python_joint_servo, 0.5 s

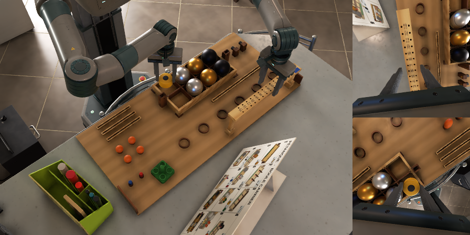R joints 88 22 -96 118 -95 85 -38, 477 -36 1013, -1 -1 -100, -71 -70 1, 56. L joints 87 19 -82 49 83 -93 -61, 799 213 1063, 0 0 -100, -100 1 0, 62. Torso joints 812. Base. Camera 1197 -597 2181, -40 34 -85, 65 76 0
right.servo_j([1.534, 0.385, -1.684, 2.064, -1.655, 1.484, -0.661])
right.gripper.move(0.056)
left.servo_j([1.518, 0.336, -1.435, 0.861, 1.453, -1.626, -1.068])
left.gripper.move(0.062)
torso.move(0.812)
base.move(0.000, 0.000, 0.000)

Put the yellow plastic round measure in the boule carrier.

right.servo_j([1.500, 0.360, -1.701, 2.044, -1.700, 1.465, -0.650])
right.gripper.move(0.046)
